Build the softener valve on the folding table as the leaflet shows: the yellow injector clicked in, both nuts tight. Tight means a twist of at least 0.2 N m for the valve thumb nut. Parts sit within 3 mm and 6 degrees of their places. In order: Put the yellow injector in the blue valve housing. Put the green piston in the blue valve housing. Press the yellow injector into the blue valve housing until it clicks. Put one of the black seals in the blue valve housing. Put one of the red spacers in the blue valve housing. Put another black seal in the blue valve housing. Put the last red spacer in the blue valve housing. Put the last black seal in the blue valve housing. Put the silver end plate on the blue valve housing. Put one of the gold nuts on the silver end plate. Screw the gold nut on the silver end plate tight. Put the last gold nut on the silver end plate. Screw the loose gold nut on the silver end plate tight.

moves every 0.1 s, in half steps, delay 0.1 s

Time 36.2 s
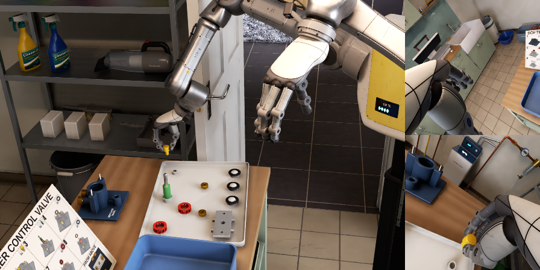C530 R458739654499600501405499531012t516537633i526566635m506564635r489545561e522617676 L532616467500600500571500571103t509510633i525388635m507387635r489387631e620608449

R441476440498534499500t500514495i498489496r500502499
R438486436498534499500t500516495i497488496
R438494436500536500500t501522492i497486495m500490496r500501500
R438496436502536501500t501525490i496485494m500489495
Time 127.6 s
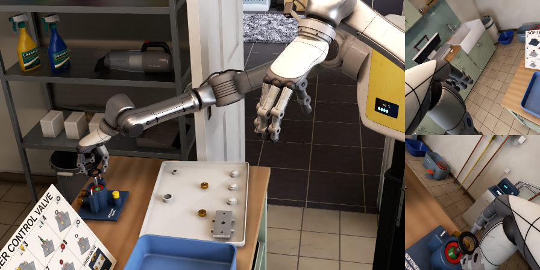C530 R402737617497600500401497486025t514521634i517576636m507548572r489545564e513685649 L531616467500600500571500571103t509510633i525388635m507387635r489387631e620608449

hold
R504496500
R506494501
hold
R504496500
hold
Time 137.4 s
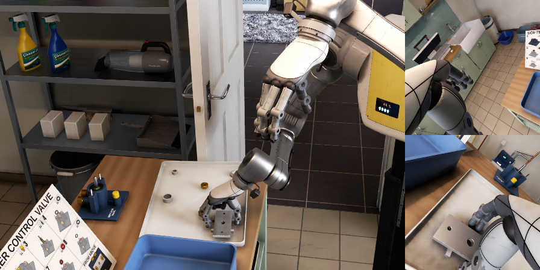C530 R503767582501600500401500512069t512509634i526594636m507593635r489544571e566721659 L531616467500600500571500571103t509510633i525388635m507387635r489387631e620608449

Rt501504500i500496500m500495500
Rt501504500i500496500m500495500
Ri500495500m500495500
Rt501504500i500495500m500495500
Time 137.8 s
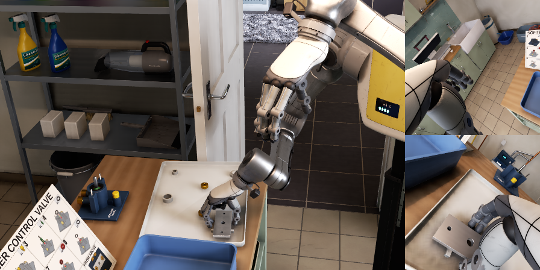C530 R503767582501600500401500512057t513515634i526589636m507587635r489544571e566721659 L531616467500600500571500571103t509510633i525388635m507387635r489387631e620608449

Rt501504500i500495500m500495500
Rt500499500i500495500m500495500
Ri500494500m500500499
Ri500494500
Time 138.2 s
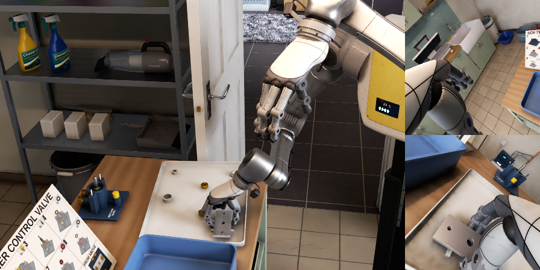C530 R503767582501600500401500511050t513516634i526583636m507582636r489544571e566721659 L531616467500600500571500571103t509510633i525388635m507387635r489387631e620608449

Rt500502500i500499500m500499500
R503492499t501517498i499494499m500492499r500500498
R503482499t503531494i498488497m500485497r500500497
R497464501t504539489i498482495m500482494r500500497
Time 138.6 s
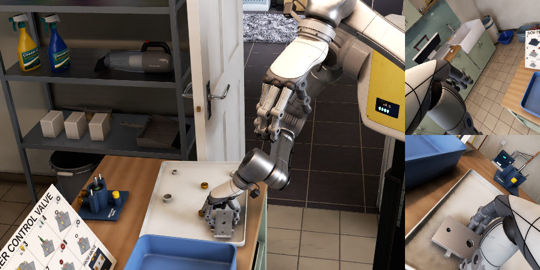C530 R503766582501600500401501512049t513516634i526580636m507581635r489544571e566721659 L531616467500600500571500571103t509510633i525388635m507387635r489387631e620608449

R488448505t503537490r500500497
R467438513499502502500t504538489i498480495m499480493r500500497
R439436524t503538489r500500497e449476508
R419442529t504538489r500500497e437468511
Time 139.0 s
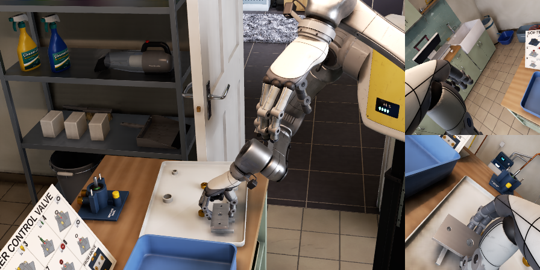C530 R500757583500600500401500512046t513518634i526580635m507580635r489544567e562720660 L531616467500600500571500571103t509510633i525388635m507387635r489387631e620608449

R407450535t504538489r500501497e437464509
R405458536t504538489r500501497e444466506
R403460535500502500500t503538489r500501497e445466504
R404464537t503538489e447466503
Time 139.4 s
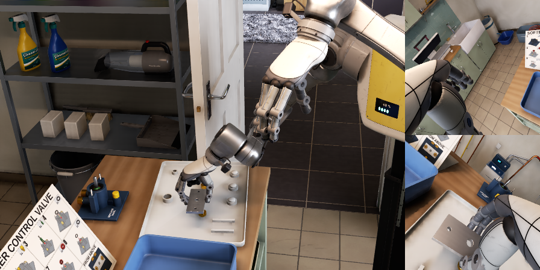C530 R481748589500600500401500512046t513518634i525580635m507580635r489544563e551713662 L531616467500600500571500571103t509510633i525388635m507387635r489387631e620608449

R402466536t503538489r500501498e449466499
R402468536t503538489e451466496
R402468536501502503500t503538489r500502499e450464493
R401470538t503538489
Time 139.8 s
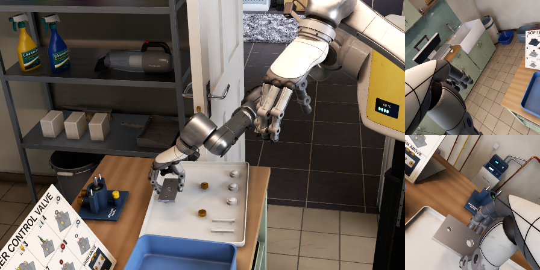C530 R460741596501600500401501513046t513518634i525579635m507580635r489546561e540706662 L531616467500600500571500571103t509510633i525388635m507387635r489387631e620608449

R401472538t503538489
R401472538t503538489
R402474536500502504500t503538489
R399478537t503538489
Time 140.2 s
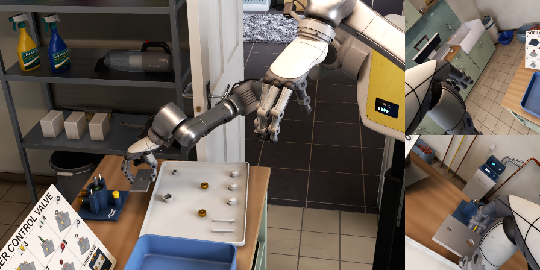C530 R439736604501600500401501514046t513518634i525579635m507580635r489547560e530698660 L531616467500600500571500571103t509510633i525388635m507387635r489387631e620608449

R399484537t503538489
R401490538t503538489
R404496537501502503500t503538489
R415502532t503538489
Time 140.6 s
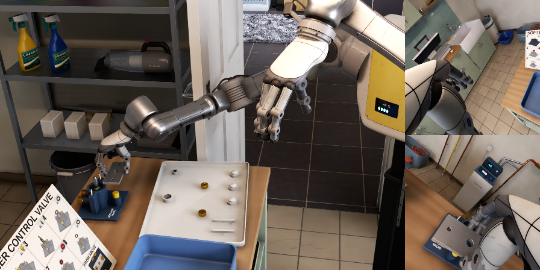C530 R418734611501600500401501515046t513518634i525579635m507580635r489547560e520692653 L531616467500600500571500571103t509510633i525388635m507387635r489387631e620608449

R434510525t503538489
R458514517t503538489
R479514510t503538489
R496510505t503538489i498481496
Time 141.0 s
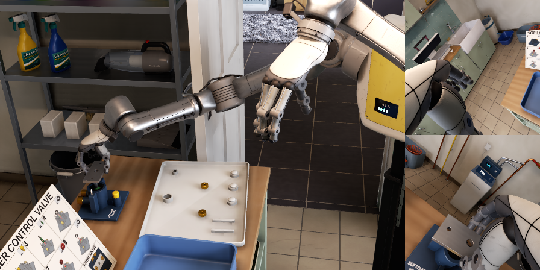C530 R403736616501600499401501515046t513518634i525579635m507580635r489547560e512687644 L531616467500600500571500571103t509510633i525388635m507387635r489387631e620608449

Rt503538489
Rt503538489
Rt503538488
Rt503538488
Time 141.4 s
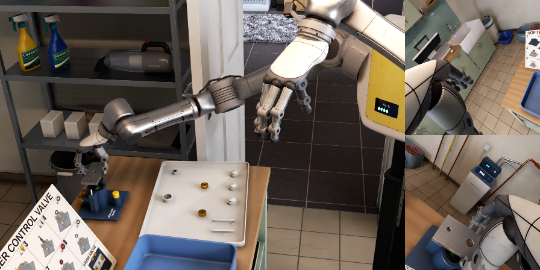C530 R402737617500600500401500515046t513518634i525579636m507580635r489547560e512687642 L531616467500600500571500571103t509510633i525388635m507387635r489387631e620608449

R503496499t503538489
R503496499t502538489
R503498499500502500500t502538489
R502502501500504500500t502538489
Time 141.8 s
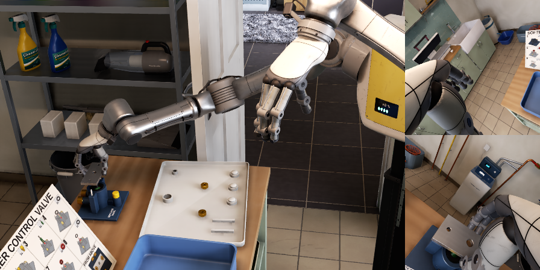C530 R402738617500600500401500515046t513518634i525579636m507580635r489547560e512687642 L531616467500600500571500571103t509510633i525388635m507387635r489387631e620608449

R500506500t502538489
R500506500t502538489
R503506499t502538489
R504506500t502538489
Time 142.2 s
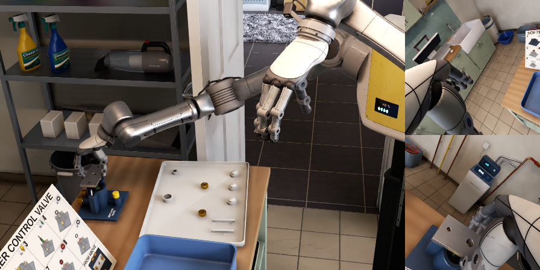C530 R401740617500600500401500517046t513518634i525579636m507580635r489547560e512688641 L531616467500600500571500571103t509510633i525388635m507387635r489387631e620608449

R506506501t502538489
R504506502t502538489
R504506502t502538489
R503506499t502538489
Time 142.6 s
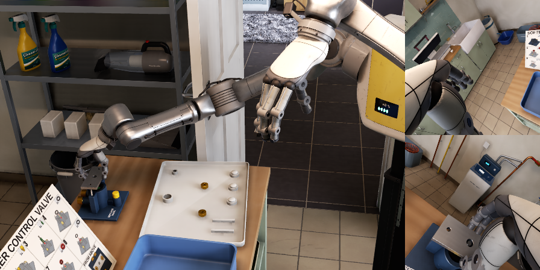C530 R401742617500600500401500517046t513518634i525579636m507580635r489547560e512689640 L531616467500600500571500571103t509510633i525388635m507387635r489387631e620608449

R504506500t502538489i499481495
R504506500t502538489
R504508500t502538489
R504508500t502538489
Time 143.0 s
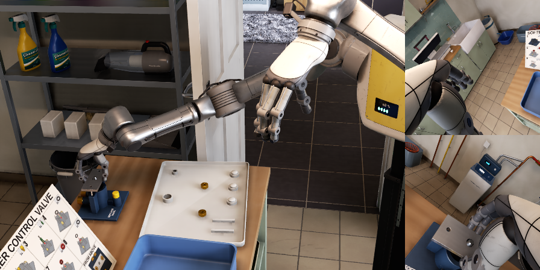C530 R401744617500600500401500517046t513518634i527579636m507580635r489547560e512689639 L531616467500600500571500571103t509510633i525388635m507387635r489387631e620608449

R504508500t502538489
R504506500t502538489
R503506499t502538489
R504506500t502538489
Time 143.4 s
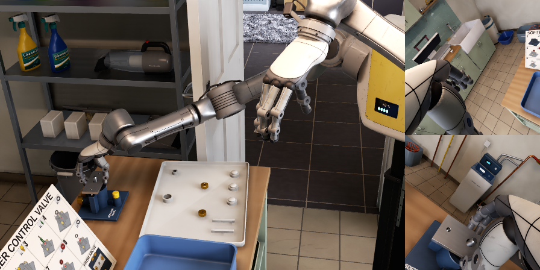C530 R401746617500600500401500517046t513518634i527579636m507580635r489547560e512690638 L531616467500600500571500571103t509510633i525388635m507387635r489387631e620608449

R504508500t502538489
R504506500t502538489
R503506499t502538489
R504504500t502538489
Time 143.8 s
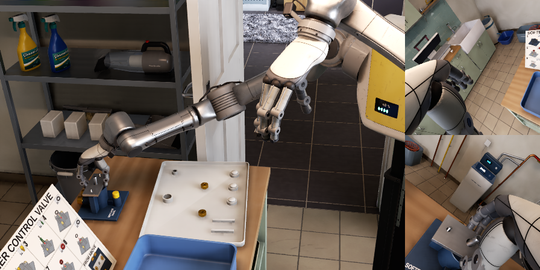C530 R401749617500600500401500517046t513518634i527579636m507580635r489547560e512691637 L531616467500600500571500571103t509510633i525388635m507387635r489387631e620608449

R504496500t502539489m499481494
Rt502539489
Rt502538489
Rt502538489
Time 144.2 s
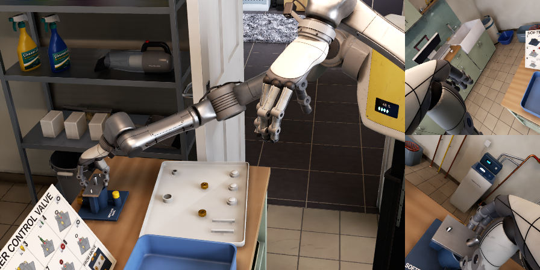C530 R401749617500600500401500517046t513518634i527579635m507580635r489547560e512691637 L531616467500600500571500571103t509510633i525388635m507387635r489387631e620608449

Rt502539489
Rt503539489
Rt502537490i497483496m499482494
Rt501518497i499492499m499491498
R504494500t500499500i501500500m500499500
R504492500i501500500m500501500
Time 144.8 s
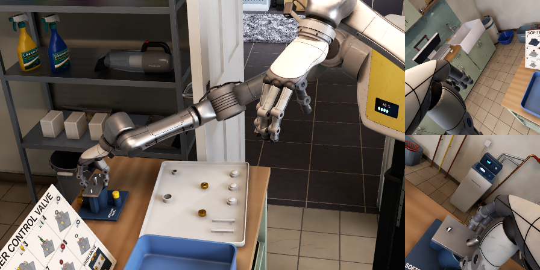C530 R401749617500600500401500517047t513517634i526579636m507580635r489547560e512691637 L531616467500600500571500571103t509510633i525388635m507387635r489387631e620608449

Ri500501500
Rt500501500i500501500m500501500
Rt500500499i500502500m500501500
R504486500t499496500i500505500m500505500r500499501
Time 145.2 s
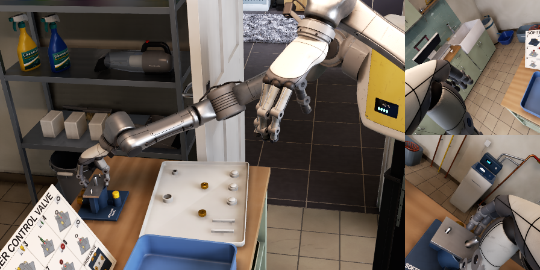C530 R401748617500600500401500517050t513515634i527581636m507581635r489547560e512691638 L531616467500600500571500571103t509510633i525388635m507387635r489387631e620608449

R504474500t499495500i499508500m500508500r500498505
R507454499498498499500t499495500i499509500m500509500r500497507
R514438498t500498500m500505500r500497507
R542436492500496500500r500499506
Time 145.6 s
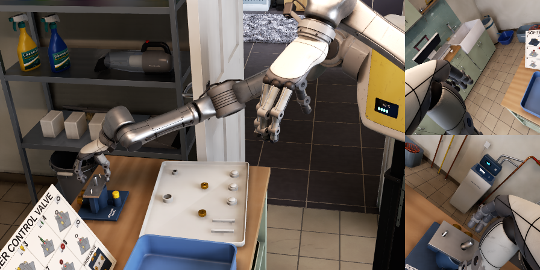C530 R402742617500600499401500516064t512510634i526590636m507590635r489544566e512690640 L531616467500600500571500571103t509510633i525388635m507387635r489387631e620608449

R575450483r500500504
R600470478500496500500t500501500
R611484474499496497500
R612496472499496497500i500499500r500500501
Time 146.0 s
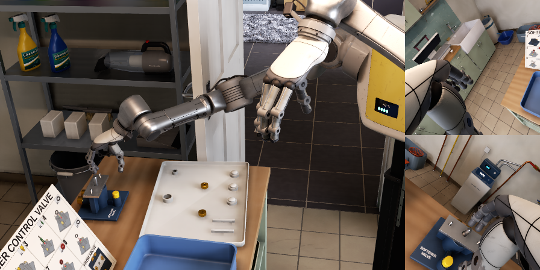C530 R417733614499600500401499514065t512510634i526591636m507591635r489544571e519692652 L532616467500600500571500571103t509510633i525388635m507387635r489387631e620608449

R612500472499496497500e550524543
R611500474499496497500e549520540
R612500472499496497500e548520535
R613502473499496497500
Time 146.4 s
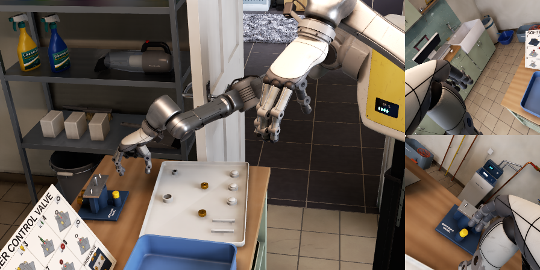C530 R439733608499600500401499512064t512511634i526591636m507591635r489544571e531697662 L531616467500600500571500571103t509510633i525388635m507387635r489387631e620608449

R613504473500496496500
R612508472500496496500
R610514472499496497500
R609526473499496497500
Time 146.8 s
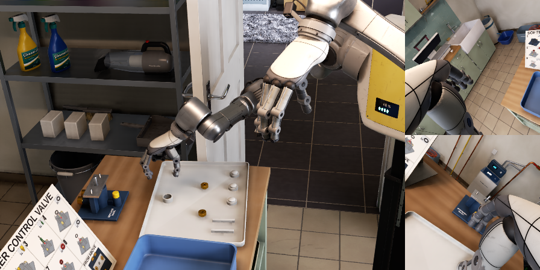C530 R461734603499600500400499509064t512511634i526591636m507591635r489544571e542702668 L531616467500600500571500571103t509510633i525388635m507387635r489387631e620608449

R605536476501496498500
R596550478501496498500e553526506
R583562481499496497500
R561566485499496497500
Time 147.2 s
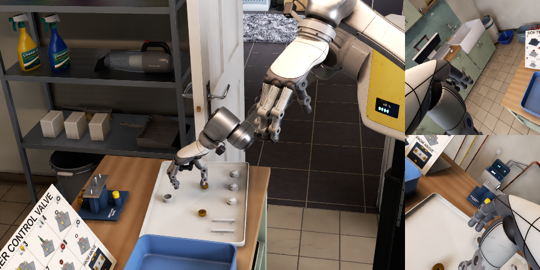C530 R481742599499600500400499506064t512511634i526591636m507591635r489544571e554708670 L532616467500600500571500571103t509510633i525388635m507387635r489387631e620608449

R536564491
R518550495500498500500
R510532498500498500500
R504514500
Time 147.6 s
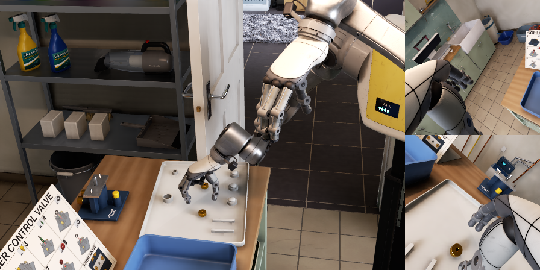C530 R488755597500600500400500505064t512511634i526591636m507591635r489544571e562712670 L531616467500600500571500571103t509510633i525388635m507387635r489387631e620608449

hold
hold
R503498499i500501500
R503506499t501504500i500497500m500496500
R503516499t501507500i500493500m500493500
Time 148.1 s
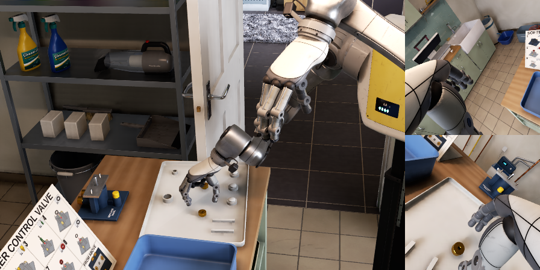C530 R488756597500600500400500504064t512511634i526591636m507591635r489544571e563713670 L531616467500600500571500571103t509510633i525388635m507387635r489387631e620608449

R503528499t502510500i500490500m500490500
R503536499t501504500i500495500m500495500
R503536499t501503500i500495500m500496500e503506495
R502530501t500499500i500498500m500499500
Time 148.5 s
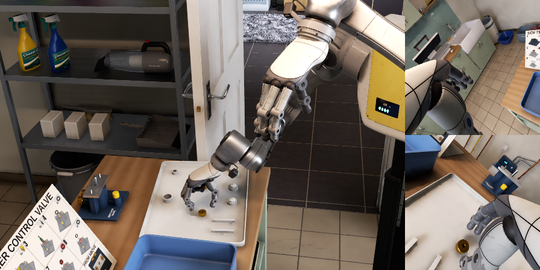C530 R488761597500600500400500504047t513519634i526582636m507582635r489544571e565714669 L531616467500600500571500571103t509510633i525388635m507387635r489387631e620608449

R502518501t500509499i499494499m500495499r500500499
R502512501t500500501i500499500m500499500r500499500
R503504499t500501500i500499500m500499500r500499500
Ri500502500m500501500r500500501
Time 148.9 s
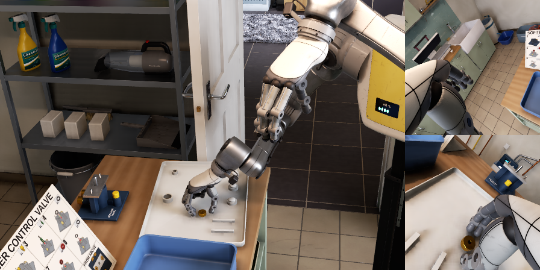C530 R488766597500600500400500504039t514523634i525578635m507578635r489543571e565715668 L531616467500600500571500571103t509510633i525388635m507387635r489387631e620608449

Rm500501500
hold
Rt500501500i500498500m500499500
Rt501505500i500495500m500495500
hold
